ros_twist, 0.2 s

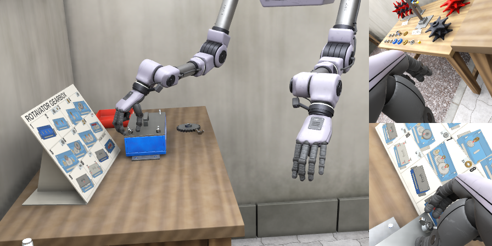R 555 -406 921, 0 0 -100, 89 -45 0, 39, tips 15 19 125, 23 74 125, 5 74 125, -11 40 66, -27 38 60. L 596 243 916, 0 0 -100, -100 0 0, 96, tips 15 12 123, 26 -105 124, 5 -106 125, -16 -106 122, -40 -102 103. Base. Camera 1624 567 1369, -79 -54 -29, -55 83 -5

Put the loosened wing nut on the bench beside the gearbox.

right_twist: {linear: {x: 0.000, y: 0.000, z: 0.000}, angular: {x: 0.00, y: 0.00, z: 0.00}}
right_gripper: {position: 0.030}
right_thumb: {thumb_x: 0.000, thumb_y: 0.034, thumb_z: -0.005}
right_index: {index_x: 0.000, index_y: -0.029, index_z: -0.002}
right_middle: {middle_x: 0.000, middle_y: -0.027, middle_z: 0.001}
right_ring: {ring_x: 0.000, ring_y: 0.000, ring_z: 0.000}
right_little: {little_x: 0.000, little_y: 0.000, little_z: 0.000}
left_twist: {linear: {x: 0.000, y: 0.000, z: 0.000}, angular: {x: 0.00, y: 0.00, z: 0.00}}
left_gripper: {position: 0.096}
left_thumb: {thumb_x: 0.000, thumb_y: 0.000, thumb_z: 0.000}
left_index: {index_x: 0.000, index_y: 0.000, index_z: 0.000}
left_middle: {middle_x: 0.000, middle_y: 0.000, middle_z: 0.000}
left_ring: {ring_x: 0.000, ring_y: 0.000, ring_z: 0.000}
left_little: {little_x: 0.000, little_y: 0.000, little_z: 0.000}
cmd_vel: {linear: {x: 0.000, y: 0.000}, angular: {z: 0.00}}
